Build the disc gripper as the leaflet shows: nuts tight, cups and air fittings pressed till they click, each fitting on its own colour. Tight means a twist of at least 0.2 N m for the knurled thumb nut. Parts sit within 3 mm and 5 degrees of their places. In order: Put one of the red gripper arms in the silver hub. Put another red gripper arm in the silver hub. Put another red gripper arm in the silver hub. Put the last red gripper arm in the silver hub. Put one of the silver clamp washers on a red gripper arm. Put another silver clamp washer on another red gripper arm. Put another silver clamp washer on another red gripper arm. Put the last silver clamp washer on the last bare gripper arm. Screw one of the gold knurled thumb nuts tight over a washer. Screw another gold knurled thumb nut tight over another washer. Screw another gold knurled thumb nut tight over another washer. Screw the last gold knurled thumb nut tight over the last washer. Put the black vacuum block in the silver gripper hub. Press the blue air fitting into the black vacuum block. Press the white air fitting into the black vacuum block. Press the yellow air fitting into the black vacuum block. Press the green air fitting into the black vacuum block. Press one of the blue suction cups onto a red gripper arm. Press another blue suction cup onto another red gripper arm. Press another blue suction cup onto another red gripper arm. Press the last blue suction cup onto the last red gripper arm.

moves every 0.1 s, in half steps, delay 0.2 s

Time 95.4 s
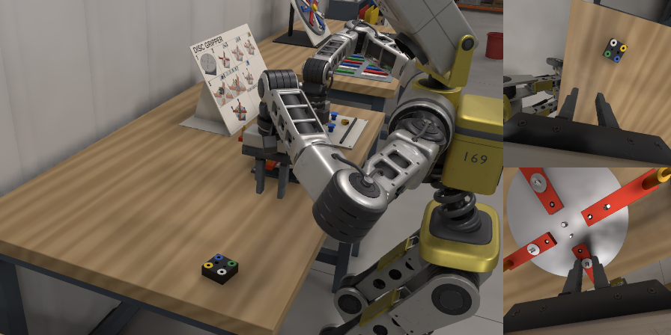C527 R544645572500600500559500581018e578581635 L516624473500600500406500535033e542591409

R500502500500500500511
hold
hold
hold
R499496502
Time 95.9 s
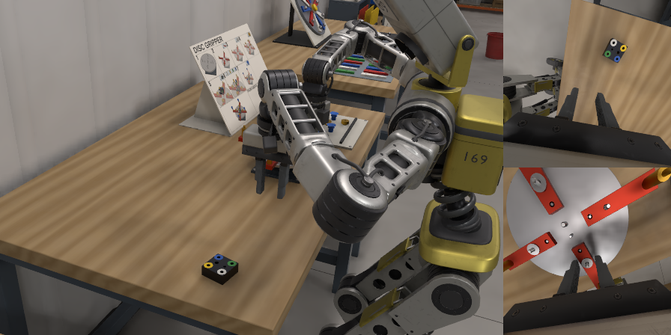C527 R544645572500600500559500581029e578581635 L516624473500600500406500535033e542591409

R499482502
R498468513
R499460529500502500500
R499462551500504500500
R500468576500506500500
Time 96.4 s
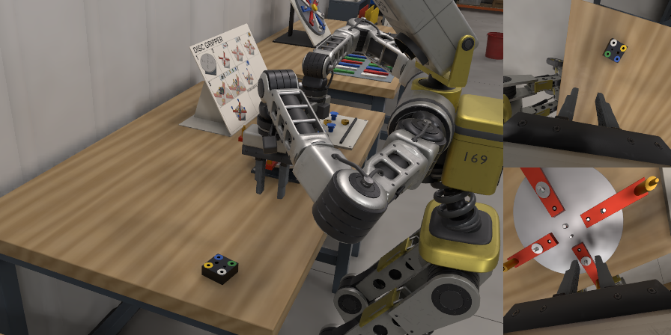C527 R544640574500600500559500581029e579579635 L516624473500600500406500535033e542591409

R500476598500508500500e573502537
R497482613500510500500e579506535
R498488620501510498500e573512528
R498496620501510498500
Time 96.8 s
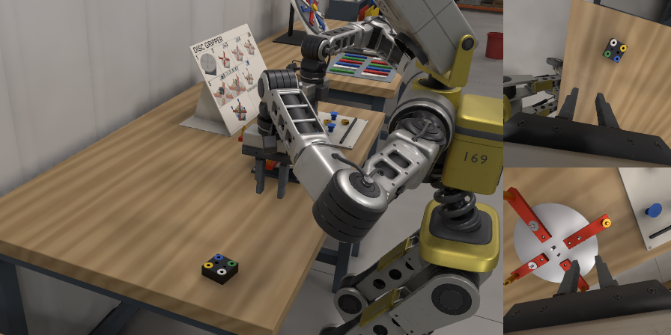C527 R543634591500600500563501578029e592579642 L516624473500600500406500535033e542591409

R498506620502510501500
R498518620502510501500
R497530617500510500500
R498538615501510498500
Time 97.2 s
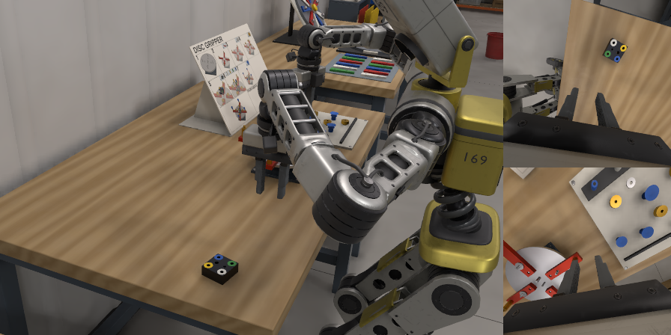C527 R543634617500600500569501573029e607583647 L516624473500600500406500535033e542591409

R497542613503510499500e522514504
R497542608502510501500e514512503
R498538597502508501500e504512502
R498532580502506501500e497510501
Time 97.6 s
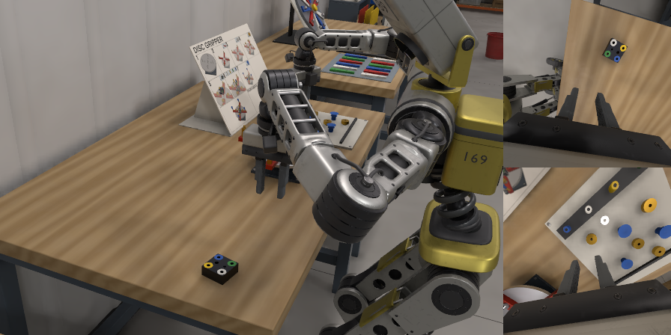C527 R542642642500600499574500567029e614587649 L516624473500600500406500535033e542591409

R496526552502504501500e496506500
R497522528e498504499
R499516511502502501500
hold
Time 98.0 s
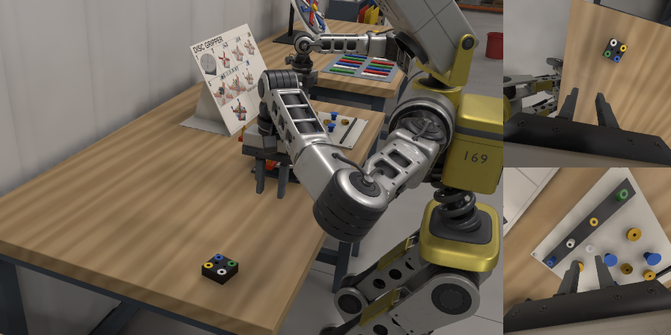C527 R542648657500600500577500564029e614589649 L516624473500600500406500535033e542590409

hold
hold
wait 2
R502508505
R504518511
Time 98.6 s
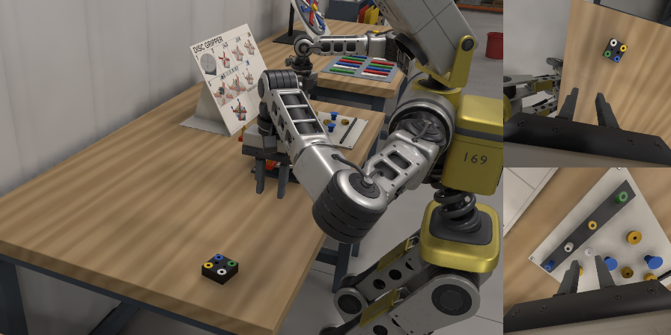C527 R542650658500600500577500564029e614590649 L516624473500600500406500535033e541591409

R503534508
R501546503
R500542500
R500528500500500500497
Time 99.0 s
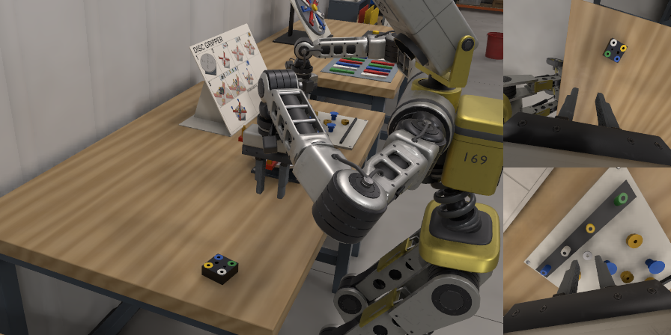C527 R543654659500600500577500564029e614591649 L516624473500600500406500535033e541591409

R500514500
R500504500500500500473
hold
hold
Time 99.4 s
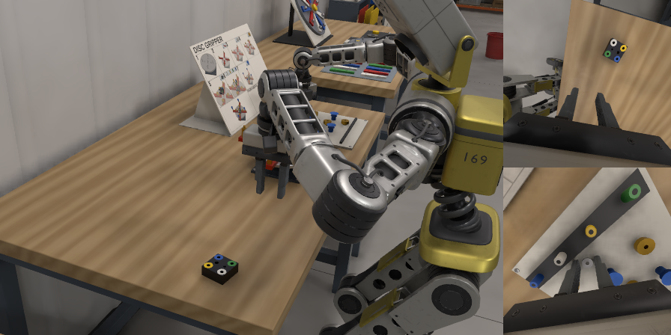C527 R543660659500600500577500564026e613593649 L516624473500600500406500535033e541591409

hold
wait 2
R500488500
R500472500
R498454499
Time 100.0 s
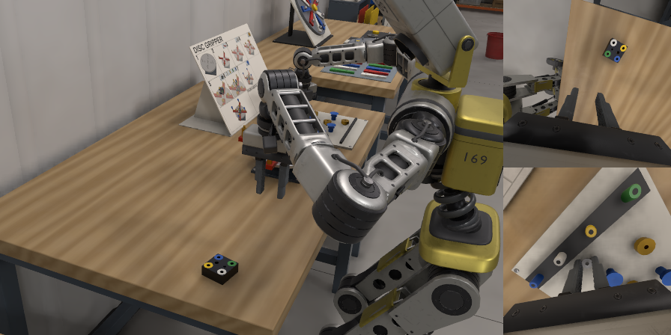C527 R543660659500600500577500564018e613593649 L516624473500600500406500535033e541591409

R498444495
R499454484
R496468469
R492470445
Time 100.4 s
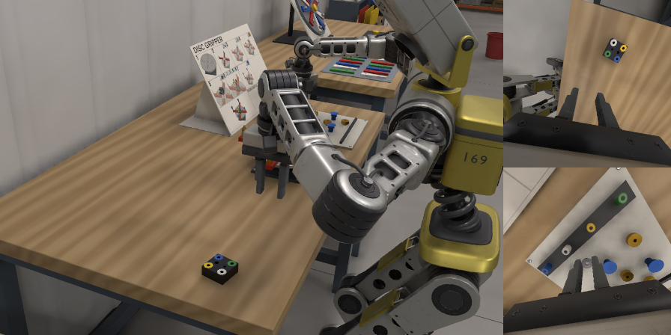C527 R542650659500600500577500564018e614591649 L516624473500600500406500535033e541591409

R489466419498500499500
R488462400e484478496
R484458389
R484456385
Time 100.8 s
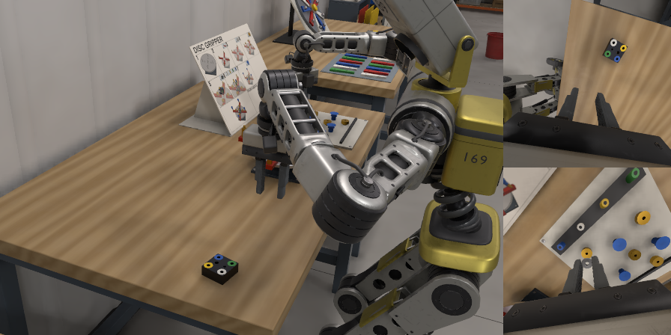C527 R541643645500600500577500563018e613589649 L516624473500600500406500535033e541591409

R485458383
R485468383
R485480383e441474479
R486492394
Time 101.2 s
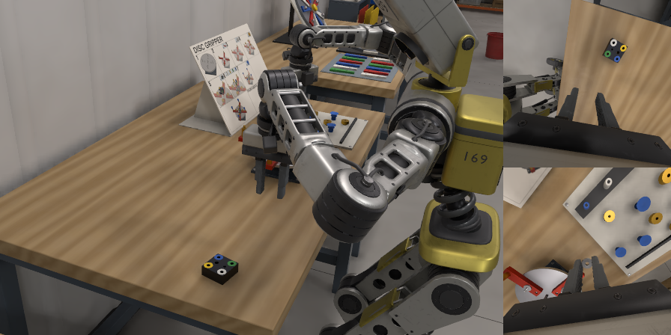C527 R538634620500600500577500563018e606584647 L516624473500600500406500535033e542591409

R487502411
R491518433
R494530450
R496534473
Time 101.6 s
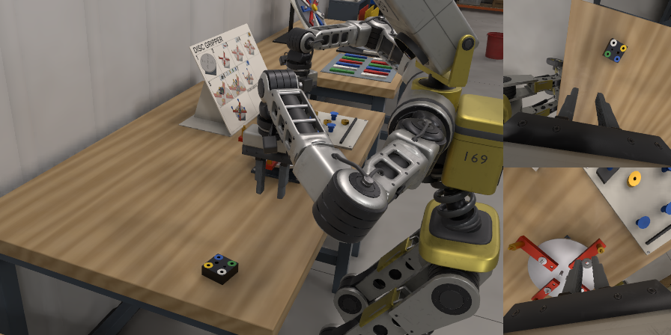C527 R535633598500600500577500564018e593579643 L516624473500600500406500535033e542591409

R498530490
R501518498
hold
hold
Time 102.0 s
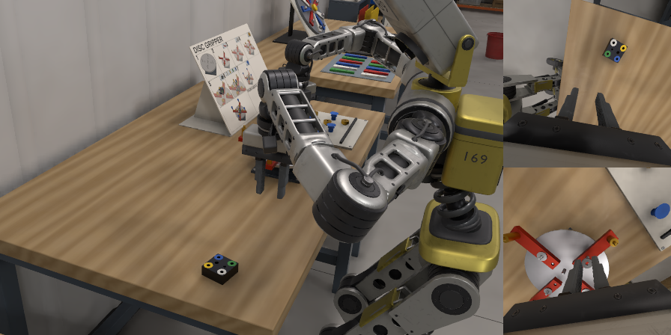C527 R534640593500600499577500563018e588581641 L516624473500600500406500535033e542591409

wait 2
R500502500
R500506500
R502510501502500501500
R502510501
R500508500
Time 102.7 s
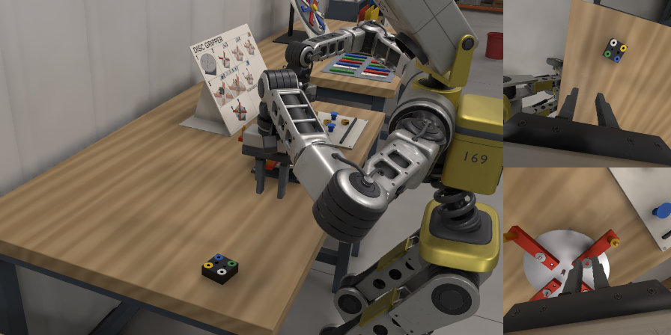C527 R534640593500600499577500563018e588582641 L516624473500600500406500535033e542591409

R500508500
R500510500
R500510500
R500510500
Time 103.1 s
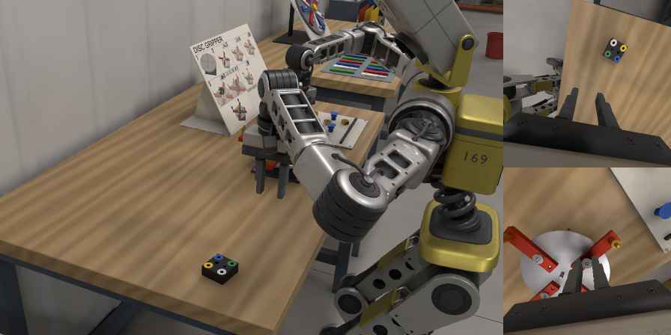C527 R534642593500600500577500563018e588583641 L516624473500600500406500535033e542591409

R500510500
R500508500
hold
hold
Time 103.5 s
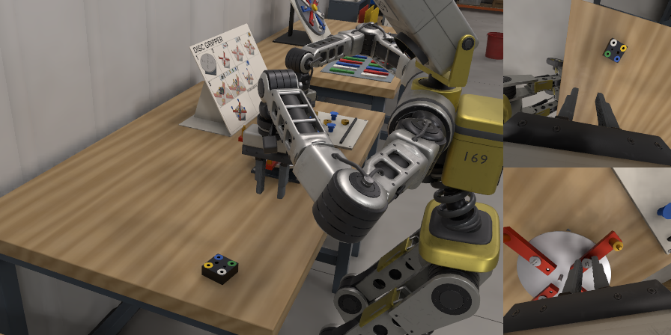C527 R534645593500600500577500563018e588584641 L516624473500600500406500535033e542591409

R500502500500500500511
hold
hold
hold
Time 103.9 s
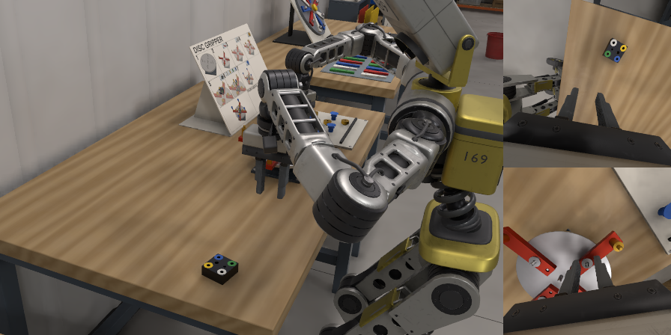C527 R534645593500600500577500563029e588584641 L516624473500600500406500535033e542591409

R500494500
R500484500
R499466502500500500504e504478497
R500448504
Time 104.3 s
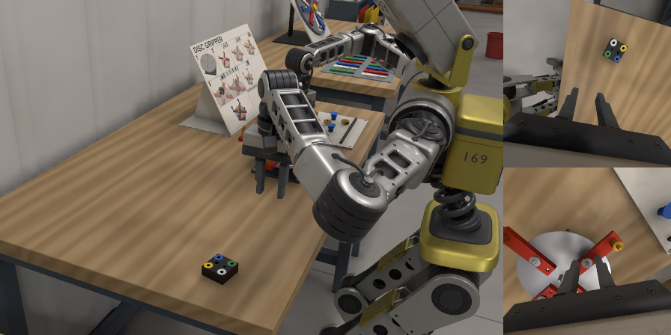C527 R534644593500600500577500563029e588584641 L516624473500600500406500535033e542591409

R502446510500498500504
R503460521500496500500
R506480541500494500500
R510492561500492500500
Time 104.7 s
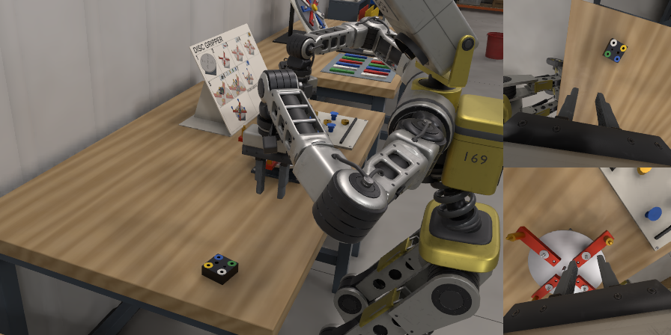C527 R535634595500600500577500564037e589579641 L516624473500600500406500535033e542591409

R512500582500488500500
R512506600500484500500
R514518610501484498500
R515532608501484498500e553518515
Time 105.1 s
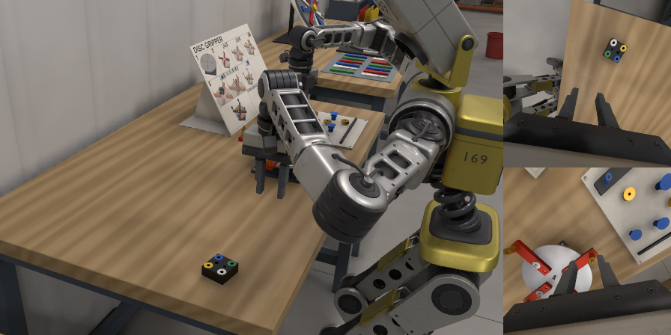C527 R537633610500600500571500570037e598581645 L516624473500600500406500535033e542591409

R515544604500484500500
R513550598500486500500
R512548587500488500500
R511540568502488501500
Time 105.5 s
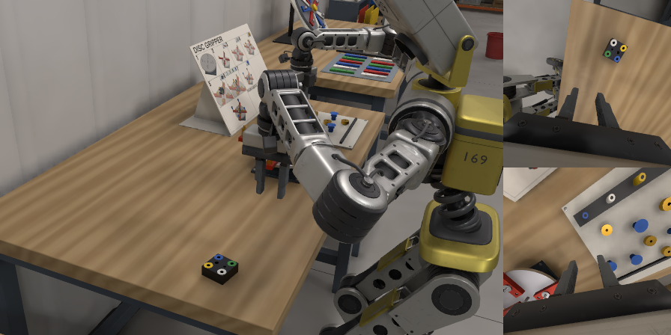C527 R540640633500600499563500578037e609585648 L516624473500600500406500535033e542591409

R506530546502492501500
R503524526
R501518512
hold
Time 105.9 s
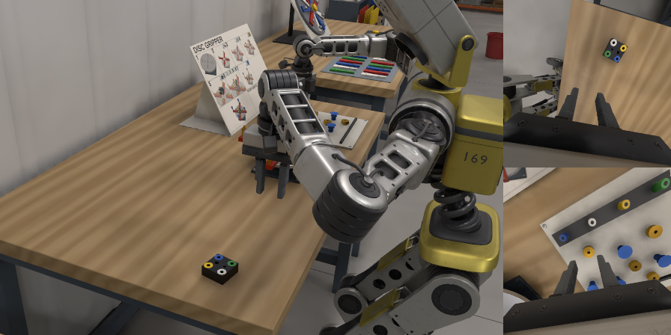C527 R542648646500600499557500582037e613589649 L516624473500600500406500535033e542591409

hold
hold
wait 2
R499508497
R499520497500502500500
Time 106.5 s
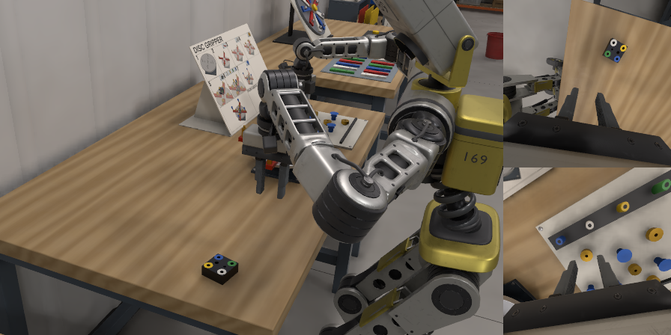C527 R542650647500600500557500582037e614590649 L516624473500600500406500535033e542591409

R498534499
R498540499500502500500
R500532500
R500522500500500500495
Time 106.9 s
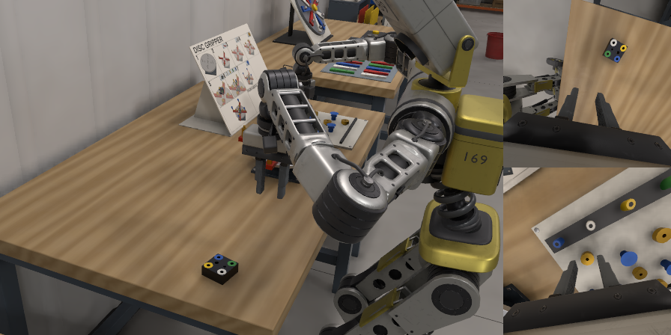C527 R541655646500600500558500581037e613591649 L516624473500600500406500535033e542591409

hold
hold
R500500500
R500500500500500500468
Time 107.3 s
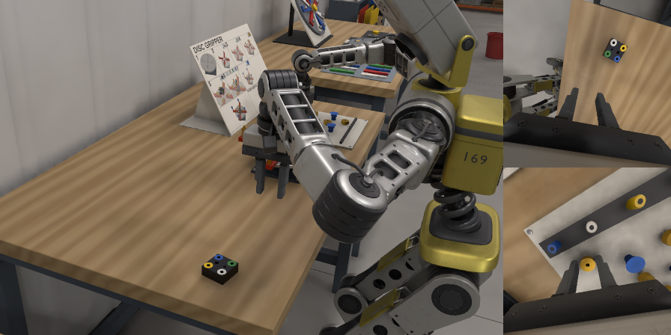C527 R541659646500600500558500581032e612593649 L516624473500600500406500535033e542591409

hold
hold
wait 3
R501486498
R500472496
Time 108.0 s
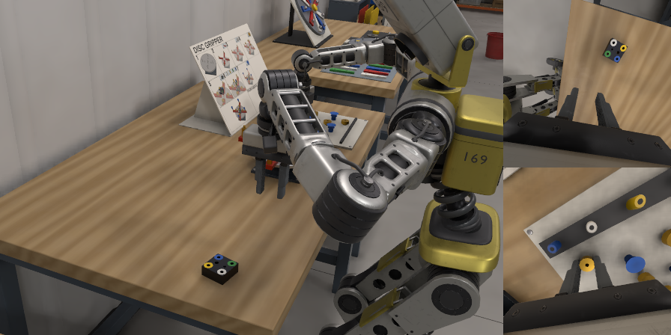C527 R541659646500600500558500581025e612593649 L516624473500600500406500535033e542591409

R496452482500494500500
R491438464500486500500e490474497
R485432436500476500500
R482434415500468500500
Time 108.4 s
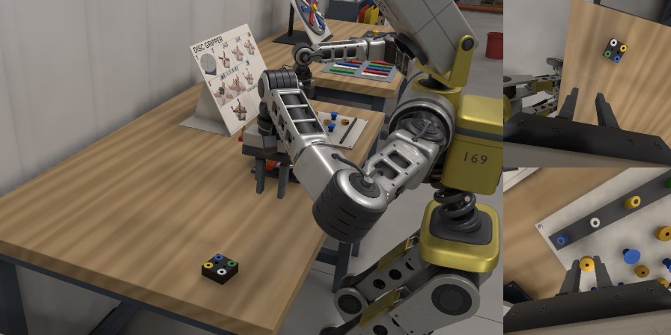C527 R541651644500600500556500583025e613591649 L516624473500600500406500535033e542591409

R478436402500462500500
R476438396500460500500
R475452389500456500500
R473470384500454500500e430474474
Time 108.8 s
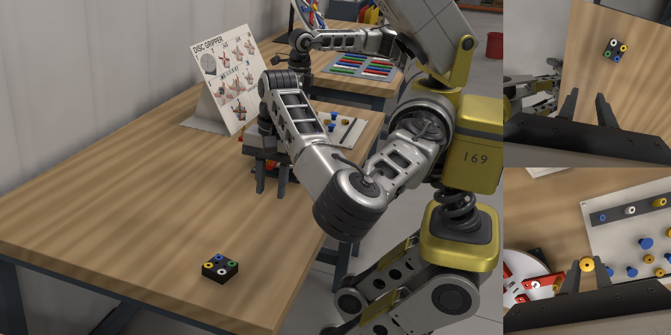C527 R537637625500600500533500594025e607586648 L516624473500600500406500535033e542591409

R471488380500454500500e423474466
R472500378498454499500e420482460
R472508377498452499500e418492454
R472510377500452500500e417496447
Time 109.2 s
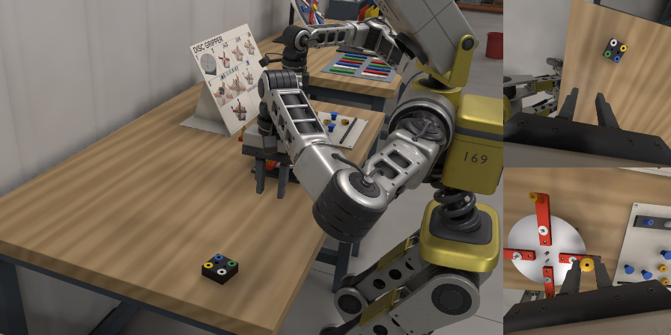C527 R531632599500600501500499600024e592580642 L516624473500600500406500535033e542591409

R473512384500456500500e420498440
R475512394500460500500e431500441
R481512417497468501500e447502449
R488514440497476501500
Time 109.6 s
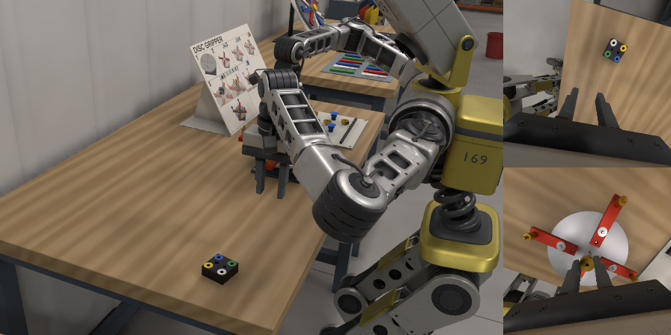C527 R525634574500600501466499594024e573578630 L516624473500600500406500535033e541591409

R492520467499486502500
R496522485
R497516496
R500506500500500500500
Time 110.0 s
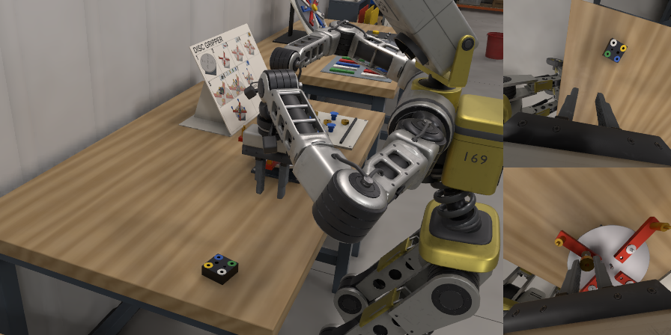C527 R523638562500600500452499587024e565579621 L516624473500600500406500535033e542591409

hold
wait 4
R499502502
R499506502498500499500
R499510502
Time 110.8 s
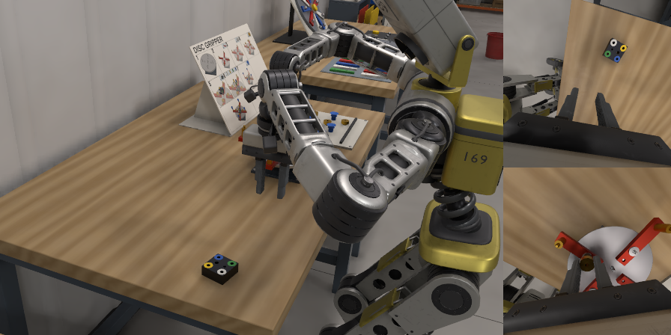C527 R523639562500600500452499587024e564580621 L516624473500600500406500535033e542591409

R500510500
R500510500
R500512500
R500508500
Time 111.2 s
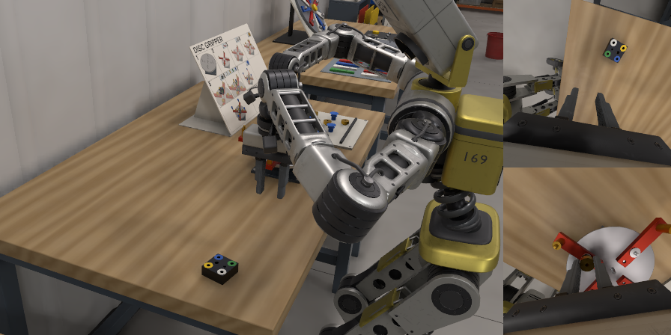C527 R523640562500600500452500587024e564581621 L516624473500600500406500535033e542591409

hold
hold
R499502502502526501500
R499502502500554500500
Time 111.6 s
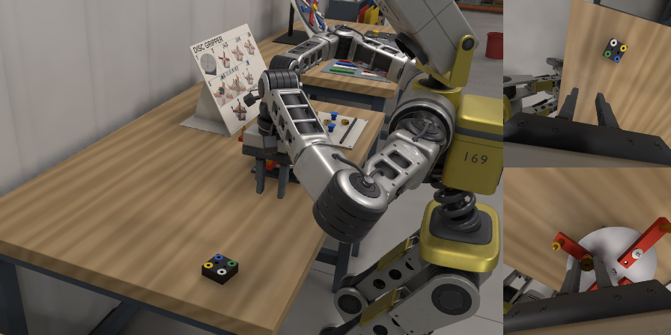C527 R523642562500600499451501587024e564582621 L516624473500600500406500535033e542591409

R499502502500582500500
R499502502502602501500
R499502502500612500500e502482496
R499502502501612498500
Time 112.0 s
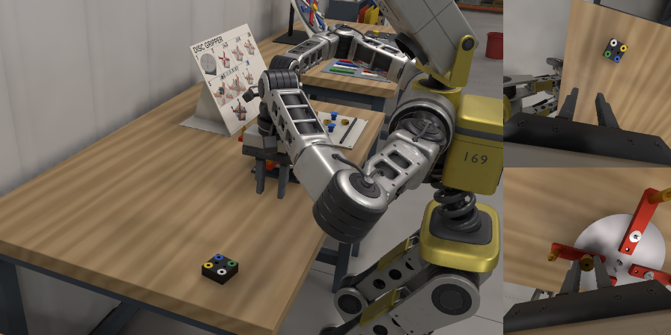C527 R523642562500600499495501600024e564582621 L516624473500600500406500535033e542591409

R499502502501612498500
R499502502500614500500
R499502502501614498500
R499502502501612498500
